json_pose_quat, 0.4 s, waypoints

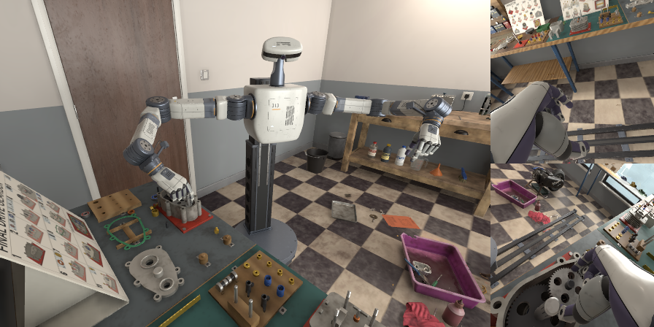R 371 -531 913, -13 14 -98, 66 75 2, 41, tips 15 8 124, 15 84 125, 6 45 63, -10 43 56, -22 42 51. L 533 380 1025, -19 -24 -95, -77 64 -1, 41, tips 15 -8 124, 15 -85 126, 7 -44 74, -10 -40 66, -22 -39 60. Base. Camera 1119 -567 1379, -85 32 -41, 35 94 1
{"right": {"position": [0.371, -0.531, 0.913], "rotation": [0.085, -0.352, -0.931, -0.042], "gripper": 0.041, "thumb": [0.015, 0.008, 0.124], "index": [0.015, 0.084, 0.125], "middle": [0.006, 0.045, 0.063], "ring": [-0.010, 0.043, 0.056], "little": [-0.022, 0.042, 0.051]}, "left": {"position": [0.533, 0.380, 1.025], "rotation": [0.140, 0.418, -0.895, 0.069], "gripper": 0.041, "thumb": [0.015, -0.008, 0.124], "index": [0.015, -0.085, 0.126], "middle": [0.007, -0.044, 0.074], "ring": [-0.010, -0.040, 0.066], "little": [-0.022, -0.039, 0.060]}, "base": [0.000, 0.000, 0.000]}

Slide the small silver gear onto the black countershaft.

{"right": {"position": [0.371, -0.530, 0.914], "gripper": 0.046, "thumb": [0.015, 0.006, 0.124], "index": [0.015, 0.087, 0.125], "ring": [-0.010, 0.044, 0.056], "little": [-0.021, 0.041, 0.051]}, "left": {"thumb": [0.015, -0.009, 0.124], "middle": [0.007, -0.044, 0.075], "little": [-0.021, -0.039, 0.060]}}
